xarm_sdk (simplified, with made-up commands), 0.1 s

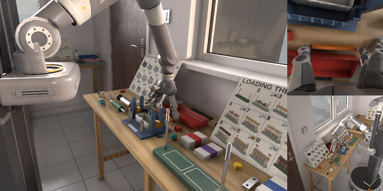R 569 230 39, -2 3 -100, -37 93 3, 152, tips 0 -93 176, 30 123 159, 0 90 178, -30 125 157. Base. Camera 236 -723 463, 21 92 -32, 98 -22 2
arm.set_servo_cartesian([569.2, 230.2, 39.2, 178.2, -0.4, -158.5])
arm.set_gripper_position(850)
arm.move_thumb(0.0, -93.0, 176.1)
arm.move_index(30.3, 122.9, 158.7)
arm.move_middle(0.0, 90.4, 177.9)
arm.move_ring(-30.3, 124.8, 156.7)
base.move(0.0, 0.0, 0.0)

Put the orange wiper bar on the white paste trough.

arm.set_servo_cartesian([569.4, 230.5, 26.6, 178.2, -0.2, -158.4])
arm.move_thumb(0.0, -90.9, 176.1)
arm.move_index(30.3, 125.1, 157.1)
arm.move_middle(0.0, 87.9, 177.9)
arm.move_ring(-30.3, 124.8, 156.6)
